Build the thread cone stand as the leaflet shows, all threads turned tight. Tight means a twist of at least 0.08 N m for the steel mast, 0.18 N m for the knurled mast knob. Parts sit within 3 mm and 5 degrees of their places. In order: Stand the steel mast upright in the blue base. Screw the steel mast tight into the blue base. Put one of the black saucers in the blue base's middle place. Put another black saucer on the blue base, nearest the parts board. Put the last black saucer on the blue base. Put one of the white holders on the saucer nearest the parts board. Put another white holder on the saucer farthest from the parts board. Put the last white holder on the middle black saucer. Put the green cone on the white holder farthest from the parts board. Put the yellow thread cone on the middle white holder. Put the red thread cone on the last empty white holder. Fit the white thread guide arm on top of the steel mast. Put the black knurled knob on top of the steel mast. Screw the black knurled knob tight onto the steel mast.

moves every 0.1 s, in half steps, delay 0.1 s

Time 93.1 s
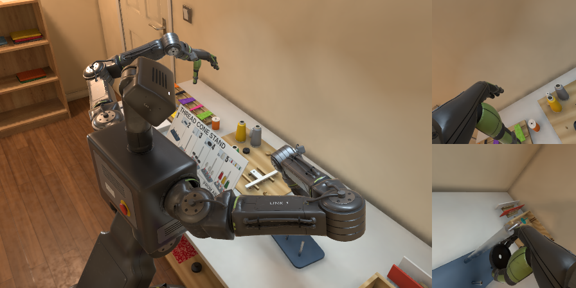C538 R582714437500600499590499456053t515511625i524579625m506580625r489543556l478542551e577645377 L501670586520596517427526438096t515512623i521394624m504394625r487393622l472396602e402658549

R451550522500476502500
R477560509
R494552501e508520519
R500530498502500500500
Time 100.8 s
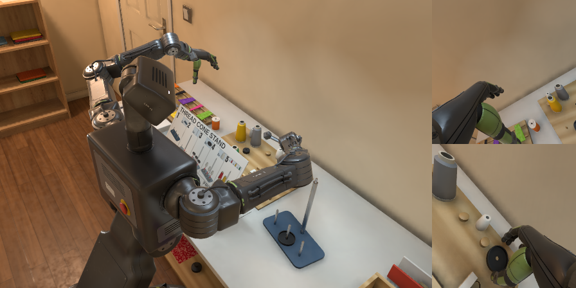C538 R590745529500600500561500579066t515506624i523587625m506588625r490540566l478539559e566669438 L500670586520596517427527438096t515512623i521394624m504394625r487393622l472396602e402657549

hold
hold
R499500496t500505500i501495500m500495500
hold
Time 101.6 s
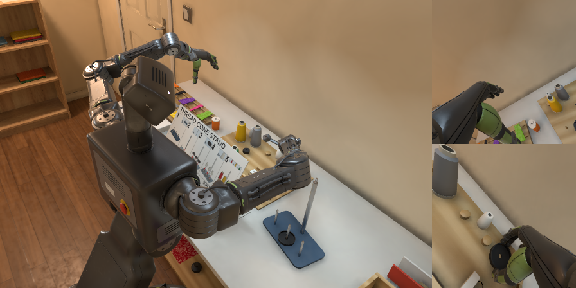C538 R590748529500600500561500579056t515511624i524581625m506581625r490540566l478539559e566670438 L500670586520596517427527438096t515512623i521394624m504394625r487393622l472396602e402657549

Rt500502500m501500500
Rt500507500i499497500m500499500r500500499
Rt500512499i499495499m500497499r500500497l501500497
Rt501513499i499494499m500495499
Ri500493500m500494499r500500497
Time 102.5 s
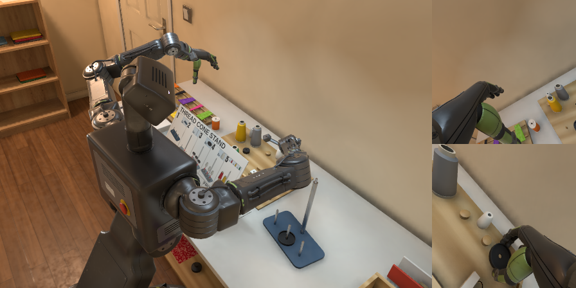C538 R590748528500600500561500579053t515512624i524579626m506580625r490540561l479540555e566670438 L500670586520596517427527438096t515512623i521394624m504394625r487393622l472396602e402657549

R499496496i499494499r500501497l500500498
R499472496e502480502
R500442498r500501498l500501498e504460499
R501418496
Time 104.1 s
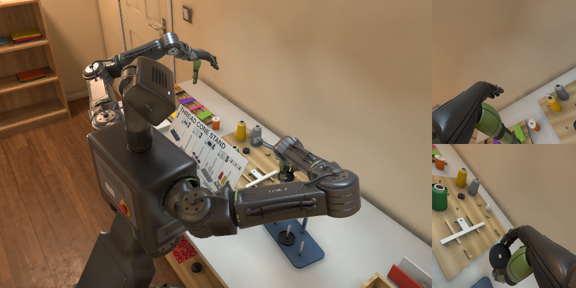C538 R573715480500600500551500586053t514512624i524580625m506580625r490542556l478542551e578643390 L500670586520596517427527438096t515512623i521394624m504394625r487393622l472396602e402657549

R462494388498492500500
R469520413498494502500
R480548441498496502500
R490560470e503548480
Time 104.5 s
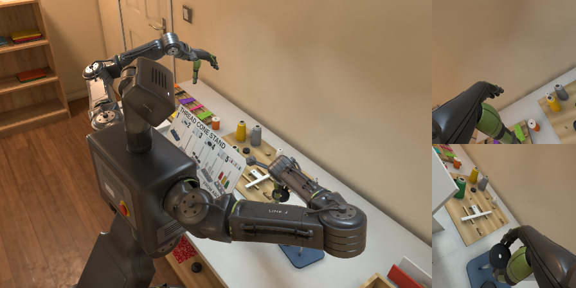C538 R565717460500600500547500588053t514512624i524580625m506580625r490542556l478542551e575646368 L500670585520596517427527438096t515512623i521394624m504394625r487393622l472396602e402657549

R497554492
R500532498
R498510498500498500500
hold
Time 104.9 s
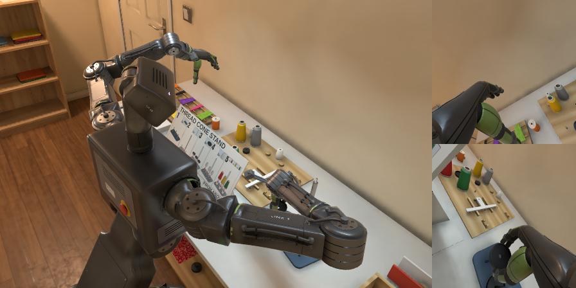C538 R565726457500600499546501589053t514512624i524580625m506580625r490542556l478542551e576654366 L501670586520596517426526438096t515512623i521394624m504394625r487393622l472396602e402658549

hold
R498508500
R500520502500502500500
R500530502t502513499r500501499l500500499
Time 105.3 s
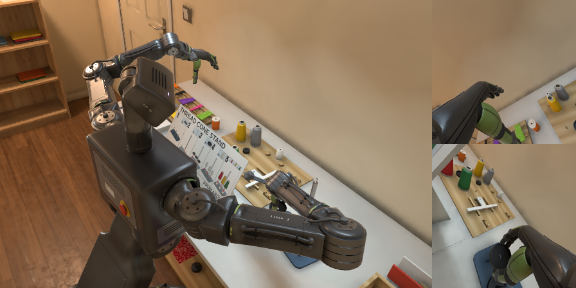C538 R564728457499600499546501589053t514512624i524580625m506580625r490542556l478542551e576654366 L500670586520596517427527438096t515512623i521394624m504394625r487393622l472396602e402658549

R500538500
R498550498
R498558498
R498550498
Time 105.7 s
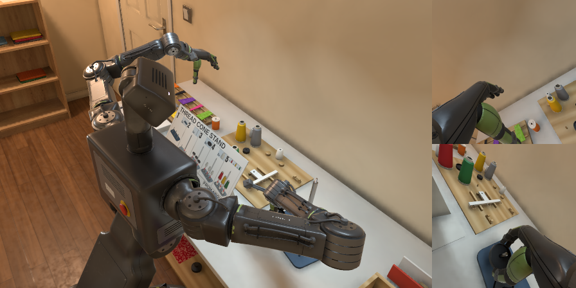C538 R565738458499600499547501588053t515512625i524580625m506580625r490543556l478542551e577658369 L501670586520596517427527438096t515512623i521394624m504394625r487393622l472396602e402658549

R498536498
R498526498
R498522498e503508510
R498512500
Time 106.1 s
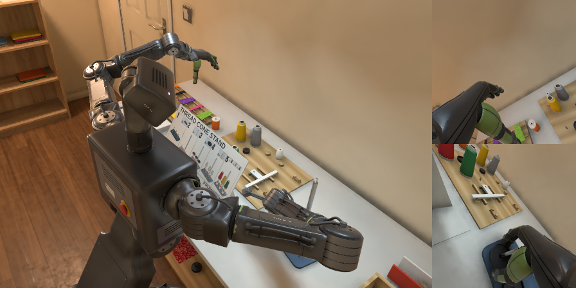C538 R564746458499600499547501588053t515512625i524580625m506580625r490543555l478542551e578664371 L501670586520596517427527438096t515512623i521394624m504394625r487393622l472396602e402658549

hold
R498500498
hold
Rt501509500i500496500m500496500
Rt500503500i500498500m500499500
Rt500499500i500501500m500501500
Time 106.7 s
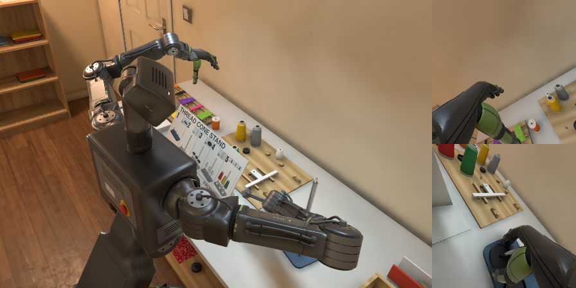C538 R564747458500600500547501588053t515512625i524580625m506580625r490543555l478542551e578664372 L501670586520596517427527438096t515512623i521394624m504394625r487393622l472396602e402657549

Rt500497500i500503500m500503500
Rt500495500i500505500m500505500
Rt500495500i500507500m500507500r500498504l501499504
Rt500498500i500507500m500507500r500499503l500499503
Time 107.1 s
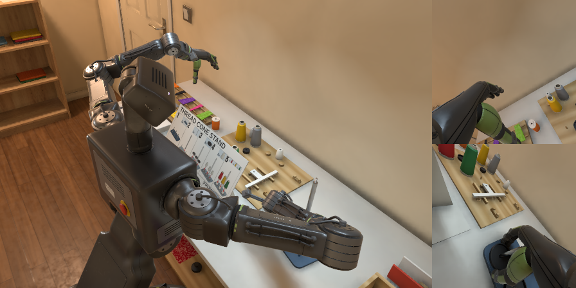C538 R564747458500600500547501588059t515508625i524582625m506582625r490543555l478542551e578664371 L501670586520596517427527438096t515512623i521394624m504394625r487393622l472396602e402657549

Rm500505500r500498506l501498505
Rm500504501l500499503
hold
Ri500499500m500502501r500500502l500500502
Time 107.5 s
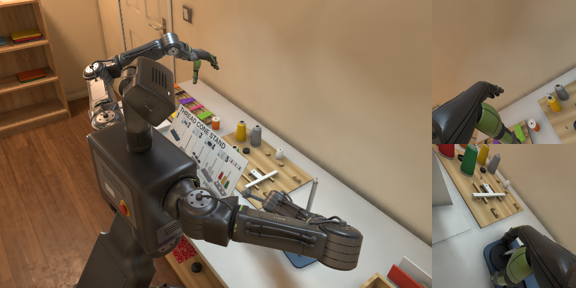C538 R564747458500600500547501588067t515506625i524589625m506588625r490540562l478539556e578664371 L501670586520596517427527438096t515512623i521394624m504394625r487393622l472396602e402657549

Ri500498500r500500502
Rm500501500r500500502
R500494498r500500502l501500502
R500468498r500500502
R500436500m500499500
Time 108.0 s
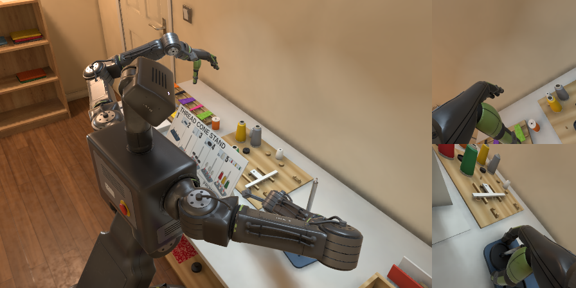C538 R564747457500600499547501588067t515506625i524587625m506589625r490540565l478539558e578664371 L501670586520596517427527438096t515512623i521394624m504394625r487393622l472396602e402657549

R498410498m500498500
R498394498e489442476
R498390498
R498390498
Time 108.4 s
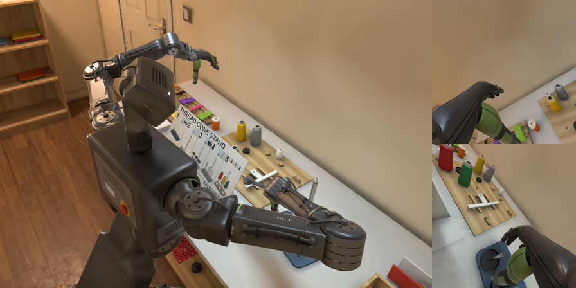C538 R564732458500600500547501588066t515506625i524587625m506588625r490540566l479539559e576655367 L501670586520596517427527438096t515512623i521394624m504394625r487393622l472396602e402657549

R498392498
R498396498
R498414498e487464490
R500434498
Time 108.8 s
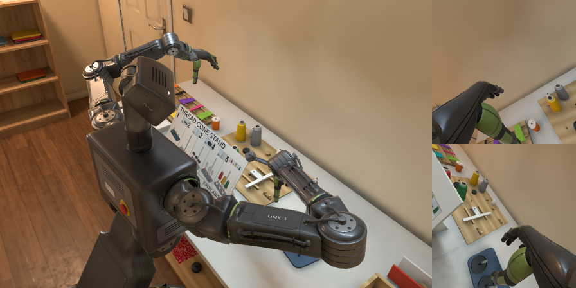C538 R564706458500600500547500588066t515506625i524587625m506587625r490540566l479539559e573646362 L501670586520596517427527438096t515512623i521394624m504394625r487393622l472396602e402657549

R500462500
hold
hold
hold
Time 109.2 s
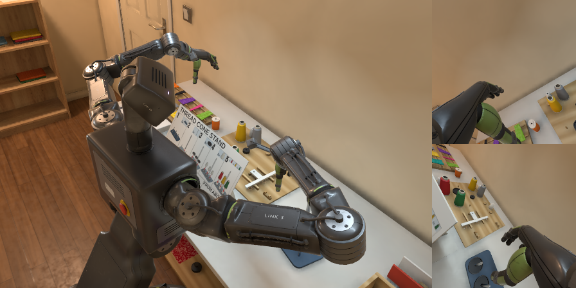C538 R564697458500600499547501588066t515506625i524587625m506587625r490540566l479539559e572642361 L500670586520596517427527438096t515512623i521394624m504394625r487393622l472396602e402657549

hold
hold
R499498496
hold
R498498498
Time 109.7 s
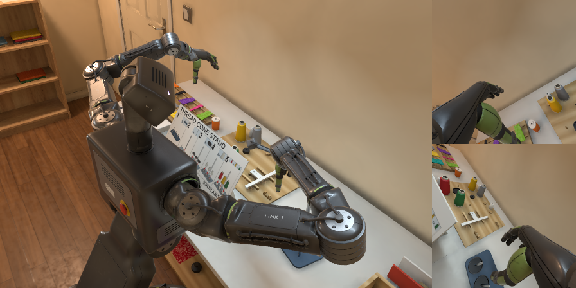C538 R565697458500600499547501588066t515506625i524587625m506587625r490540566l479539559e572642361 L501670586520596517427527438096t515512623i521394624m504394625r487393622l472396602e402657549

hold
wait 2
B501502504
B502508516
B504516533
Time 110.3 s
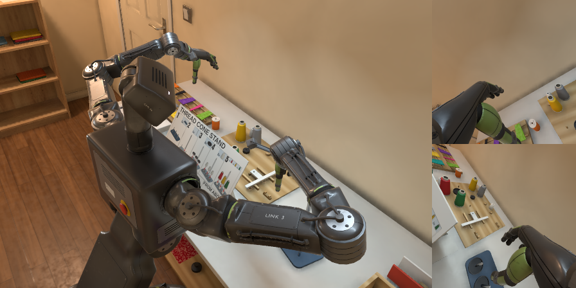C538 R564697459500600500546501589066t515506625i524587625m506587625r490540566l479539559e572642362 L499670586520596518427527437096t515512623i521394624m504394625r487393622l472396602e401657549

B505523549
B506529561
R493498505 B506532566
B506531565
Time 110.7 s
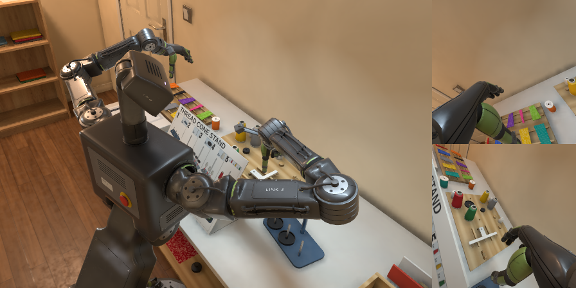C538 R553697485499600499532501595066t515506625i524587625m506587625r490540566l479539559e575642386 L469670601517596520438526426096t515512623i521394624m504394625r487393622l472396602e381657548

B506528560
B505523550
B504516535
B502508517
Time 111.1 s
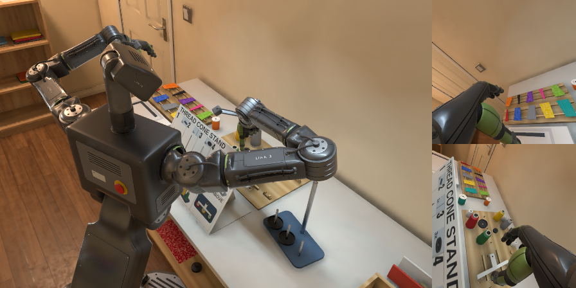C538 R535697510500600499515501599066t515506625i524587625m506587625r490540566l479539559e574642418 L432671610514596523451527417096t515512623i521394624m504394625r487393622l472396602e353657543

hold
hold
hold
hold
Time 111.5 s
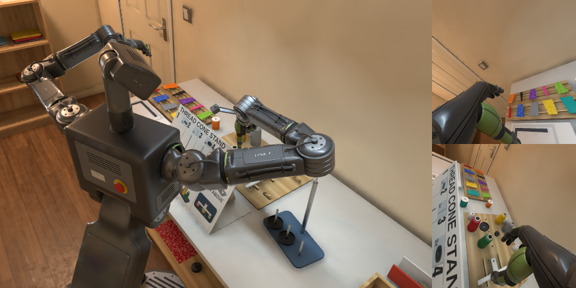C538 R534697511500600499514501599066t515506625i524587625m506587625r490540566l479539559e573643423 L430670610513596523452527416096t515512623i521394624m504394625r487393622l472396602e349657542

hold
hold
hold
hold
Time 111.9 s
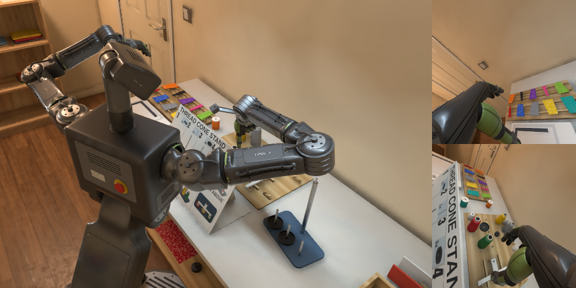C538 R533697512500600499514501599066t515506625i524587625m506587625r490540566l479539559e573642424 L429670610513596523452527416096t515512623i521394624m504394625r487393622l472396602e349657542

hold
R496510525500502500500
R489522555500506500500
R483532581500508500500
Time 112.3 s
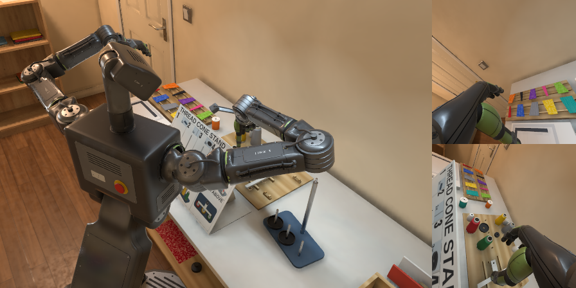C538 R533699516500600499515501599066t515506625i524587625m506587625r490540566l479539559e573642427 L430670610513596523452527416096t515512623i521394624m504394625r487393622l472396602e349657542

R480538598500510500500
R479542606502512501500e473498621
R478542608503512499500e465504619
R478544606503512499500e459516614
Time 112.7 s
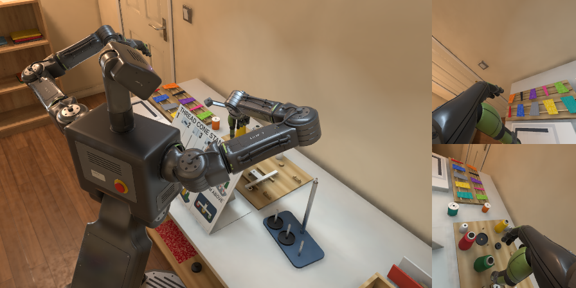C538 R529708537500600499522501597066t515506625i524587625m506587625r490540566l479539559e569640450 L430670611513596523452526416096t515512623i521394624m504394625r487393622l472396602e349657542

R481550601503512499500e453528607
R486564578503510499500
R490576554
R498584526502502501500
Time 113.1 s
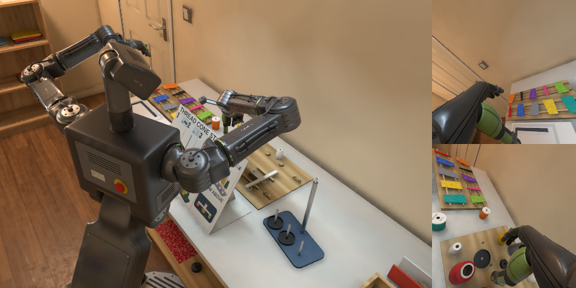C538 R525721557500600499530501596066t515506625i524587625m506587625r490540566l479539559e561645472 L429670611513596523452527416096t515512623i521394624m504394625r487393622l472396602e349657542

R501586507e488550528
R501574498
R502554496
R502530496
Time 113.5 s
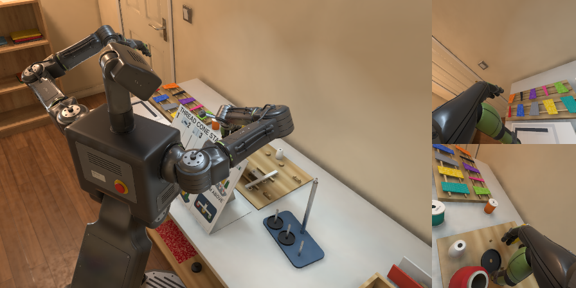C538 R524738560500600499530501595066t515506625i524587625m506587625r490540566l479539559e558656479 L429670610513596523452527416096t515512623i521394624m504394625r487393622l472396602e349658542

hold
hold
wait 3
R502496496
hold
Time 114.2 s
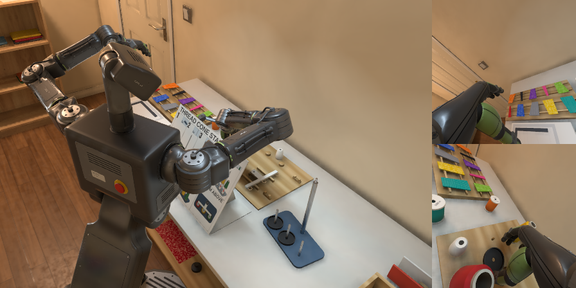C538 R524740560500600500530500595066t515506625i524587625m506587625r490540566l479539559e558659479 L429670610513596523452527416096t515512623i521394624m504394625r487393622l472396602e349658542

hold
R501498498
hold
R501500498
R500516496
R498530495
